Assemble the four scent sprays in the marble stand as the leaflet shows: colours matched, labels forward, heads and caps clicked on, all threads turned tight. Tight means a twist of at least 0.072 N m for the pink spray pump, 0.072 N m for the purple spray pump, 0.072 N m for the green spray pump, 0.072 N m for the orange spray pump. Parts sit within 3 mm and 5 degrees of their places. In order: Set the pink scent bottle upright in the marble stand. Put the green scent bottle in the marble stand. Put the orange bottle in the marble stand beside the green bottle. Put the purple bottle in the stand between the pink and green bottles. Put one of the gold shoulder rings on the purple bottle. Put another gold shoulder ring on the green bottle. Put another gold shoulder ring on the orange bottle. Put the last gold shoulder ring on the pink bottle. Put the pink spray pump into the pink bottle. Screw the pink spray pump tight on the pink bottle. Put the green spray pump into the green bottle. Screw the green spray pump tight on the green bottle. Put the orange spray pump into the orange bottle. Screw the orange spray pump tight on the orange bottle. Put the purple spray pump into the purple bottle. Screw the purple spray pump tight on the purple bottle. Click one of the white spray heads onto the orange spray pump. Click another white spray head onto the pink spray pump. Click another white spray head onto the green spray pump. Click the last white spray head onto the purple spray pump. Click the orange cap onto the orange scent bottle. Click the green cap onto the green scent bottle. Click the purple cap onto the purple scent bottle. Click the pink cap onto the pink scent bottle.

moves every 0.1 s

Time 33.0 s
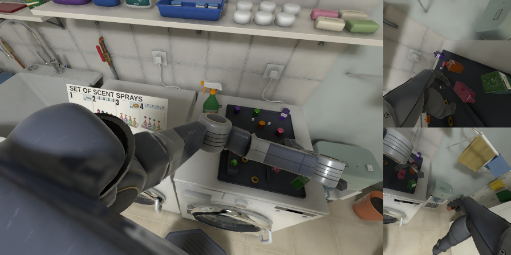C552 R620605239500600500564500577096t515488623i521606624m504606625r487607622l472604602e588609167 L592648330471592525445505416045t515482624i523422625m506422625r490460565l479461559e519594321 E539552

L498495499504517502500t500502500i500502500m500500501r500500501l500500501e490497511
L498495498504517502500e490496512
L497494498503516502500
L497495499503516502500
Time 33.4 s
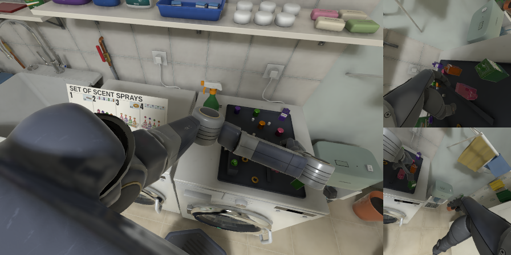C552 R620605239500600500564500577096t515488623i521606624m504606625r487607622l472604602e588609167 L592646330476590537426507433045t515483624i523423625m506422625r490460566l479461559e514593326 E539552

L498496499503516502500
L498498498503516503500
L498501498504517502500
L499504498504517502500e489497509
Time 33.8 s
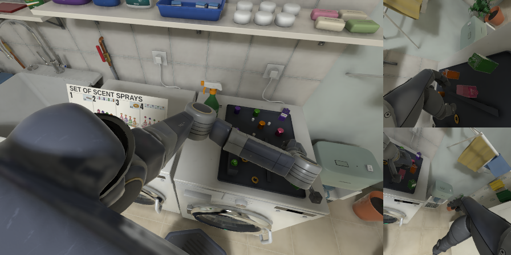C552 R620605239500600500564500577096t515488623i521606624m504606625r487607622l472604602e588609167 L592646329483587547411507455046t515483624i523423625m506422625r490460566l479461560e509593331 E539552

L499506498503516502500e490496508
L500505498503516502500
L499506498503516502500
L499506499503516502500
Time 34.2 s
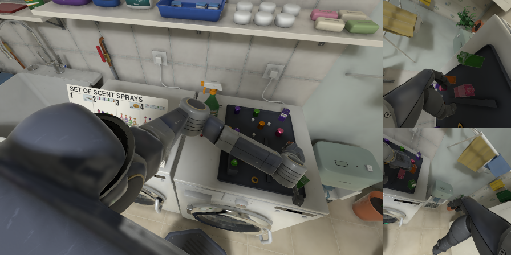C552 R620606239500600500564500577096t515488623i521606624m504606625r487607622l472604602e588609167 L593649329493584554403506478046t515483624i523423625m506422625r490460566l479461560e505592334 E539552

L499506499503517502500
L499506499503517502500
L499506498503516502500e492493508
L499505498503515502500e493492508
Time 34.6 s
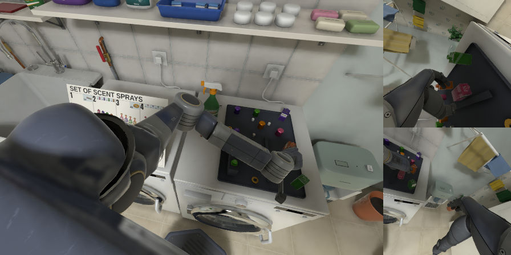C552 R620605239500600500564500577096t515488623i521606624m504606625r487607622l472604602e588609167 L594652328504581559400503503046t515483624i523423625m506422625r490460566l479461560e500590337 E539552

L499504499503513502500e492493507
L499503499502511501500e494494505
L499503500501509501500
L498502500501506501500
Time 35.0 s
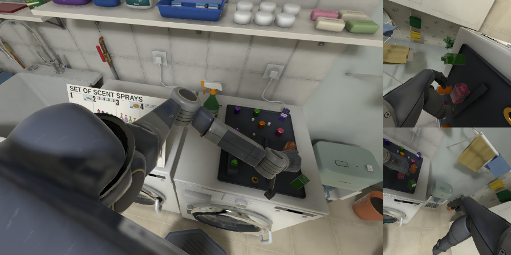C552 R620605239500600500564500577096t515488623i521606624m504606625r487607622l472604602e588609167 L594654328512579560402500519046t515483624i523423625m506422625r490460566l479461560e498588340 E539552

L498501500501503500500
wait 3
L499499500
hold
hold
L501503499500499500500
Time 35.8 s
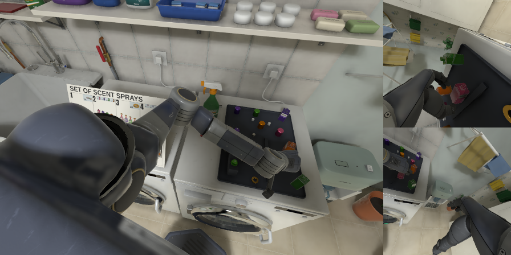C552 R620605239500600500564500577096t515488623i521606624m504606625r487607622l472604602e588609167 L594654328513579560402500521046t515483624i523423625m506422625r490460566l479461560e497587340 E539552

L502508499500498500500
L501512500500498500500
L500513500
L499511500
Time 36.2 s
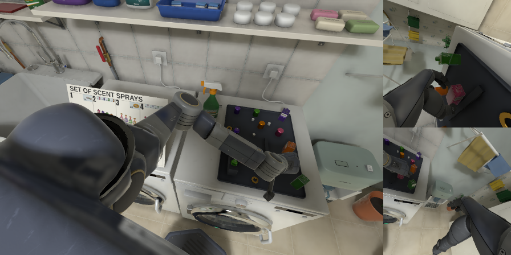C552 R620605239500600500564500577096t515488623i521606624m504606625r487607622l472604602e588609167 L595659328511579561402500518046t515483624i523423625m506422625r490460566l479461560e499591338 E539552

L499509499
L499508499
L499506500
hold
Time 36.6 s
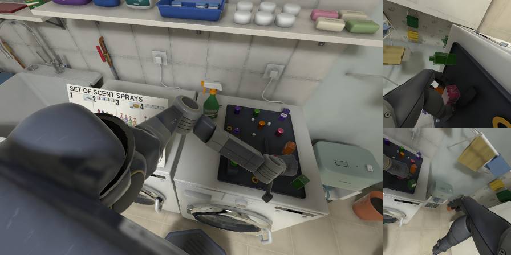C552 R620605239500600500564500577096t515488623i521606624m504606625r487607622l472604602e588609167 L595662328511579561402500518046t515483624i523423625m506422625r490460566l479461560e499593337 E539552

hold
hold
Lt500496500i500504500m500505499
Lm500505499
Lt500496500i500504500m500505500
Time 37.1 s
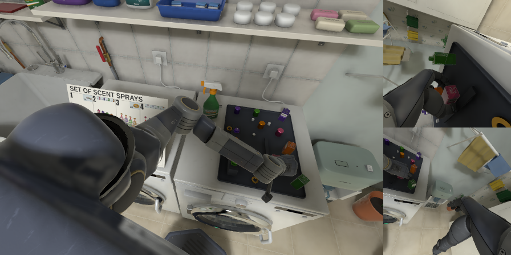C552 R620605239500600500564500577096t515488623i521606624m504606625r487607622l472604602e588609167 L595662328511579561402500518040t515481624i523426625m506426625r490460566l479461560e499593337 E539552

Lt500497500i500504500m500504500
Lt500497500i500504500m500504500
Lt500497500i500504500m500504500
Lt500497500i500504500m500504500
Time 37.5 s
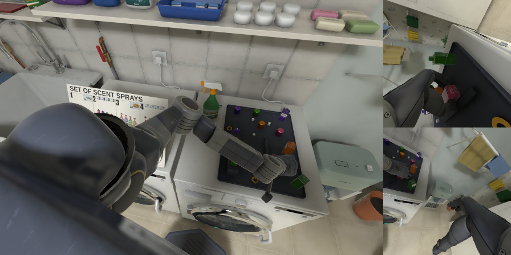C552 R620605239500600500564500577096t515488623i521606624m504606625r487607622l472604602e588609167 L595662328511579561402500518032t515478624i523431625m506431625r490460566l479461560e499593337 E539552

Lt500496500i500504500m500504500
Lt500501500i500501500m500499500
Lt501489498i499505499m500505498r500500499l500500499
Lt502476493i499510497m500511496r500500497l500500497
Lt503467488i498515495m499515494l501500497
Li498515495r500500497
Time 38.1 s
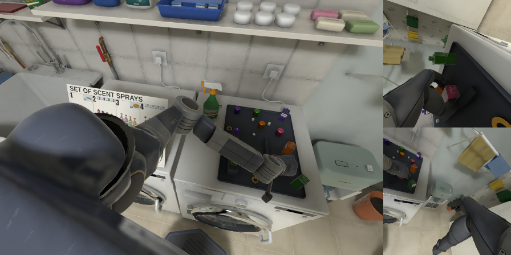C552 R620605239500600500564500577096t515488623i521606624m504606625r487607622l472604602e588609166 L595662328511579561402500518026t516475624i523433625m506433625r490460563l478461557e499593337 E539552

Lt503468489i498517495m499516494r500500497l501499498
Ll501499498
Lr500500497l500500498
Lt503468488l500500498
L498496500r500499497l500500498
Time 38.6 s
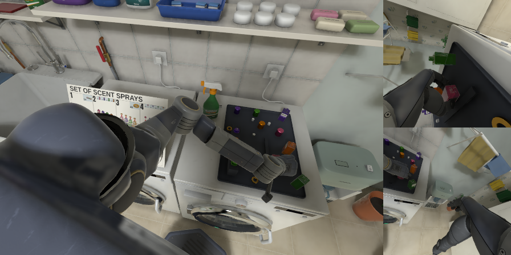C552 R620605239500600500564500577096t515488623i521606624m504606625r487607622l472604602e588609167 L595662328511579561402500518026t515474624i523433625m506433625r490460560l479460554e499593337 E539552

L498489500499499500500
L499484500496498499500r500499498l500499498e499490506
L499484501492497498500
L498486502489496498500
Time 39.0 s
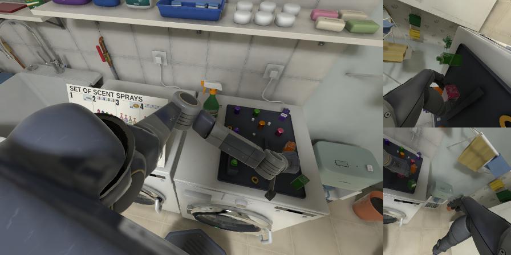C552 R620605239500600500564500577096t515488623i521606624m504606625r487607622l472604602e588609167 L595657328511582556401502516026t516474624i523433625m506433625r490459557l478459552e498590339 E539552

L498487502486495497500r500499499l500499499
L499489502484495497500
L499492501484495497500
L499494501484494497500
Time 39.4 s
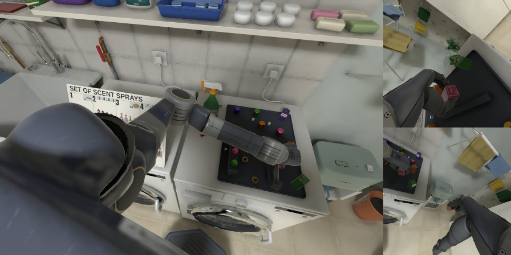C552 R620605239500600500564500577096t515488623i521606624m504606625r487607622l472604602e588609166 L595653328510592537401508507026t516474624i523433625m506433625r490458556l478458551e493589341 E539552

L498496501483494497500e491497504
L498496502484494497500
L498496502484494497500
L498497502484494497500
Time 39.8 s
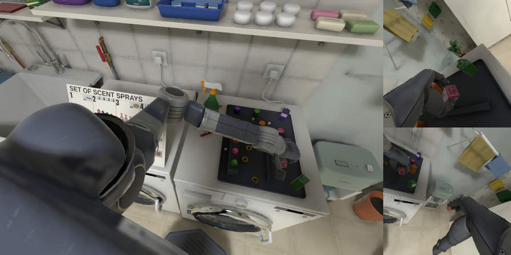C552 R620605239500600500564500577096t515488623i521606624m504606625r487607622l472604602e588609166 L595652328512598514401513495026t516474624i523433625m506433625r490458556l478458551e489588342 E539552

L499496501484495496500
L499496501484495496500
L498497501483494497500
L498497501483494497500
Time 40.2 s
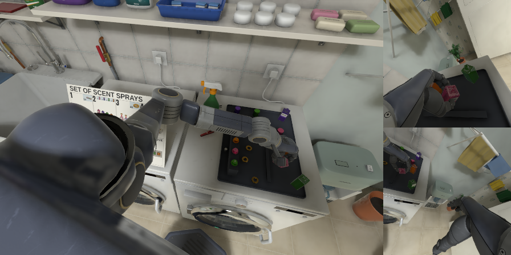C552 R620605239500600500564500577096t515488623i521606624m504606625r487607622l472604602e588609166 L595651328516598490403515483026t515474624i523433625m506434625r490458556l478458551e485589343 E539552

L498497501484495497500t502468488i498517494r499499499e494502500
L498499501484495497500
L498501502484494497500
L498501501484494497500
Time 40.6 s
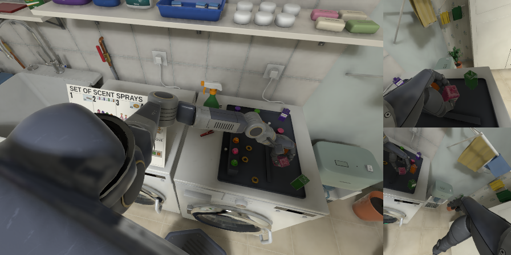C552 R620605239500600500564500577096t515488623i521606624m504606625r487607622l472604602e588609166 L595651327522592468405513471026t515474624i523434625m506433625r490457556l478458551e482593342 E539552

L498501501484494497500
L498502500484494497500
L498503500484495497500
L497503500484495497500
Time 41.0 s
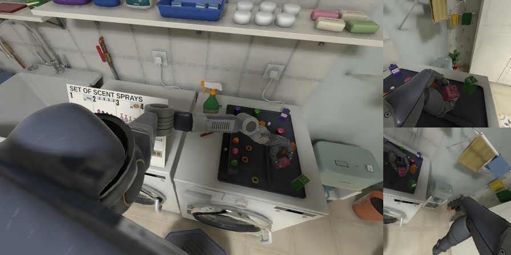C552 R620605239500600500564500577096t515488623i521606624m504606625r487607622l472604602e588609166 L595652327529581449408508461026t515474624i523434625m506433625r490457556l478458551e479601337 E539552

L498502500484494497500
L498502500486495497500
L498502500488496497500e499510492
L498503500491497498500
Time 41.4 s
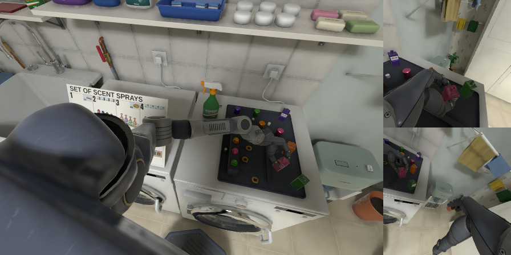C552 R620605239500600500564500577096t515488623i521606624m504606625r487607622l472604602e588609166 L595652327537566435412503453026t515474624i523434625m506433625r490457556l478458551e477607332 E539552

L498504500493497499500
L499503499
hold
L499499500500500500500
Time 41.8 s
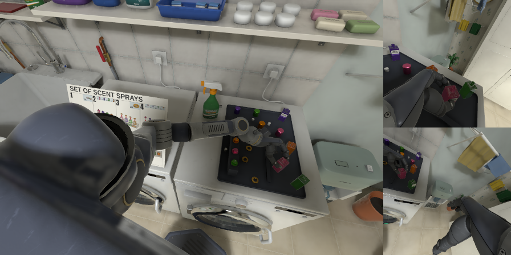C552 R620605239500600500564500577096t515488623i521606624m504606625r487607622l472604602e588609166 L595654327539562432413500450026t514474624i523434625m506433625r490457556l478458551e477609331 E539552

hold
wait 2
L499502499
L499504499
L499505499
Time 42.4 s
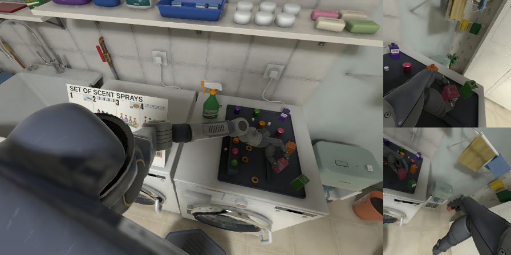C552 R620605239500600500564500577096t515488623i521606624m504606625r487607622l472604602e588609166 L595655327539562432413500450026t514474624i523434625m506433625r490457556l478458551e478610330 E539552

L499504500
L499504500
L498503499
hold
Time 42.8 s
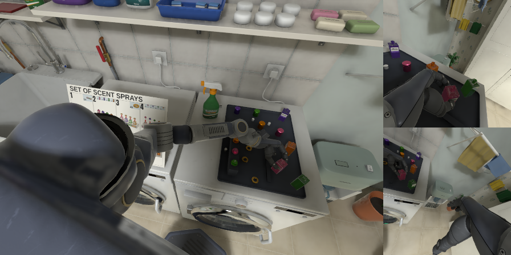C552 R620605239500600500564500577096t515488623i521606624m504606625r487607622l472604602e588609166 L595657327539562432413500450026t514474624i523434625m506433625r490457556l478458551e478611329 E539552

hold
L499499500
hold
Lt503476492i499513496m500512495
Lt501491498i500504499m500504499
Lt500501500i500499500m500499500
Lt500502500i500498500m500498500
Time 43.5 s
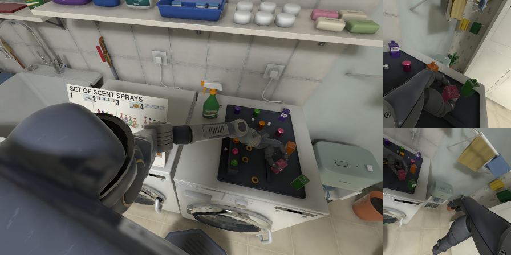C552 R620605239500600500564500577096t515488623i521606624m504606625r487607622l472604602e588609166 L595657327539562432413500450029t515476624i524432625m506432625r490457556l478458551e478611329 E539552

Lt500503500i500497500m500497500
Lt500503500i500496500m500496500
Lt500508500i500491500m500491500r500502504l500502504
Lt500506500i500493500m500493500r500501504l500501503
Lr500502507l501502506
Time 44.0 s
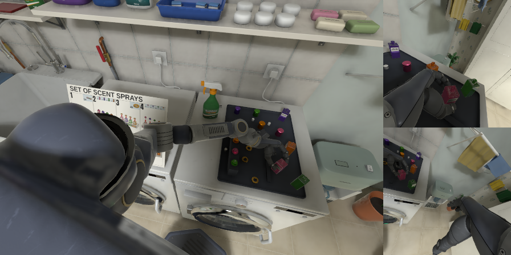C552 R620605239500600500564500577096t515488623i521606624m504606625r487607622l472604602e588609166 L595657327539562432413500450045t514483624i524424625m506424625r490459559l478460553e478611329 E539552

Ll501500503
Lt501500500r500500504l500500503
Lr500500502l500500502
Lr500500502
hold
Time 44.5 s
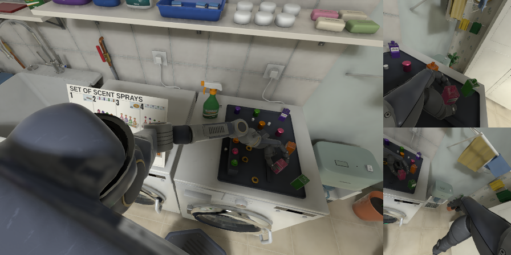C552 R620605239500600500564500577096t515488623i521606624m504606625r487607622l472604602e588609166 L595657327539562432413500450046t515484624i524423625m506423625r490459565l478460558e478611329 E539552

Lr500500502l501500501
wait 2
L499499499502500501500l500501501
L499498499505500503500
L500497499508500504500
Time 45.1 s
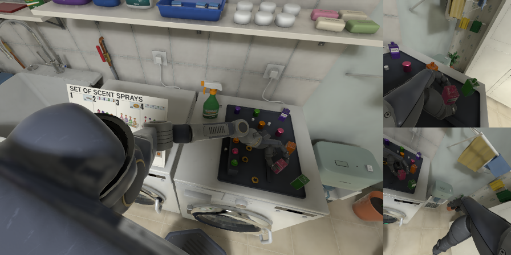C552 R620605239500600500564500577096t515488623i521606624m504606625r487607622l472604602e588609166 L595657327538565434413500450046t515484624i524423625m506423625r490459566l479461560e478609331 E539552

L500497498510500506500
L500497498512500507500
L500496497514500508500
L501496496514500508500e515463521
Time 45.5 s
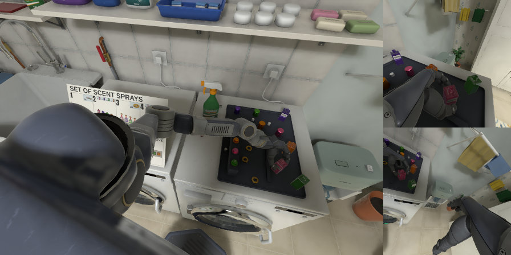C552 R620605239500600500564500577096t515488623i521606624m504606625r487607622l472604602e588609166 L595657326530579447413500450046t515484624i524423625m506423625r490459566l478461560e480599338 E539552

L501496497514500508500e518466516
L500497497514500508500e518474510
L500497496514500509500
L501497497514500509500
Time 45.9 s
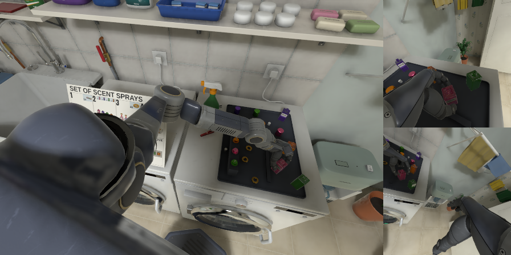C552 R620605239500600500564500577096t515488623i521606624m504606625r487607622l472604602e588609166 L595656326519592465413500451046t515484624i524423625m506423625r490459566l478461560e488587343 E539552

L501497498514500508500
L500497497514500508500
L500497497514500507500
L501498497513500507500
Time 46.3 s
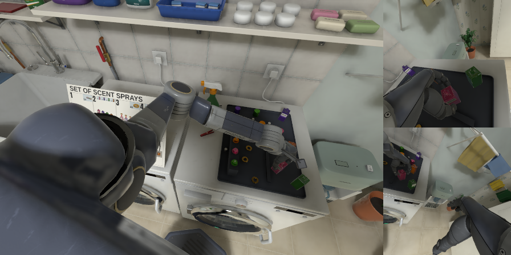C552 R620605239500600500564500577096t515488623i521606624m504606625r487607622l472604602e588609166 L595655326508599486413500451046t515484624i524423625m506423625r490459566l478461560e495584342 E539552

L500498497511500506500e519491496
L500499498508500505500
L499499499506500503500
L499499500503500502500
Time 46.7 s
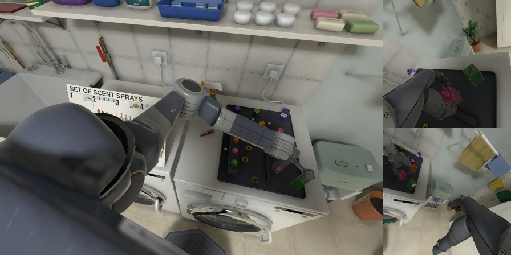C552 R620605239500600500564500577096t515488623i521606624m504606625r487607622l472604602e588609167 L596655326501600499413500451046t515484624i524423625m506423625r490459566l478461560e501581341 E539552

hold
hold
L498500500
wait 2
Lt500496500i500504500m500504500
Lt500495500i500505500m500505500
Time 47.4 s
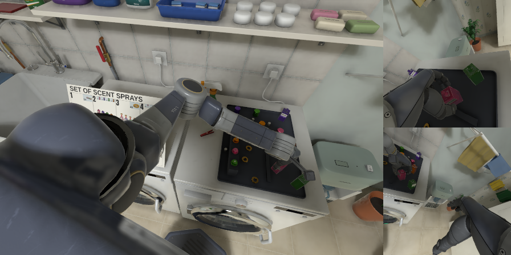C552 R620605239500600500564500577096t515488623i521606624m504606625r487607622l472604602e588609166 L596655326500600500413500451045t515483624i524424625m506423625r490459566l478461560e502581341 E539552

Li500505500m500505500
Lt500496500i500505500m500505500
Lt500496500i500505500m500505500
Li500505500m500505500
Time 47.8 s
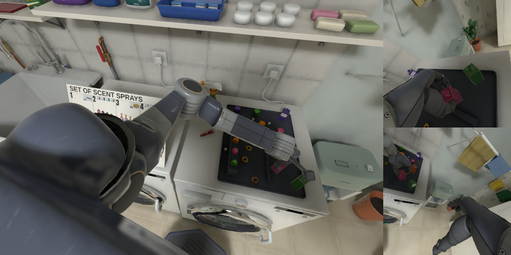C552 R620605239500600500564500577096t515488623i521606624m504606625r487607622l472604602e588609166 L596655326500600500413500451033t515478624i524431625m506430625r490459566l478461560e502581341 E539552

Lt500496500i500505500m500505500
Lt500501500i500501500m500501500
Lt500491498i499504499m500504498r500500499l501500499
Lt501481495i499508497m500508496r500500497l501500497
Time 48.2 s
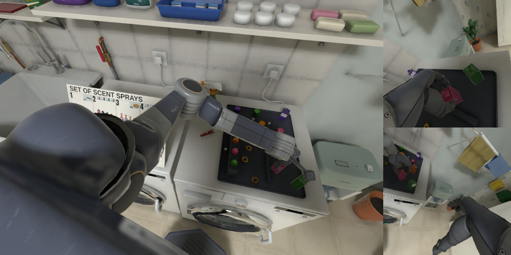C552 R620605239500600500564500577096t515488623i521606624m504606625r487607622l472604602e588609166 L596655326500600500413500451029t515477624i523433625m506433625r490459566l479461559e502581341 E539552

Lt502474492i498512496m500511495
Lr500500497l501500497
L499498499i499512497m499511496r500500497l501500497
L499495499
